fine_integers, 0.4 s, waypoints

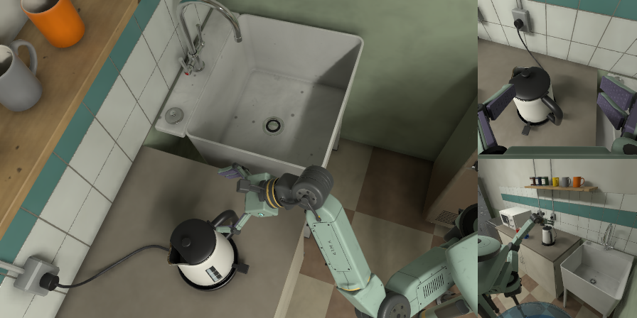R 525 560 322, 45 72 -53, 87 -49 7, 120. Camera 136 553 1283, 44 -7 -90, -41 -90 -13
52537,56045,32238,-20673,-12689,-12001,11998

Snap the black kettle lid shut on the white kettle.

done
